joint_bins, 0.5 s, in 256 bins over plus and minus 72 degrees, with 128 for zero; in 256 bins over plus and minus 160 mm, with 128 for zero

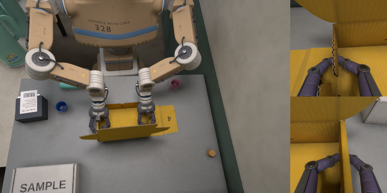R joints 93 6 -115 91 -66 -42 -91, 527 -129 31, 67 -7 -74, -7 -100 4, 3, tips 0 -3 140, 0 16 147. L joints 92 3 -125 92 -55 -52 -91, 532 109 16, 78 1 -63, 1 -100 0, 0, tips 0 4 144, 0 -9 146. Torso joints 435. Base. Camera 697 -19 960, -33 14 -93, 13 99 10

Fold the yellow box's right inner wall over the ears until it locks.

125 122 128 120 122 129 132 0 128 125 129 128 135 136 128 128 128 128 128 128 128 0 128 128 128 128 128 128 128 128 128 128
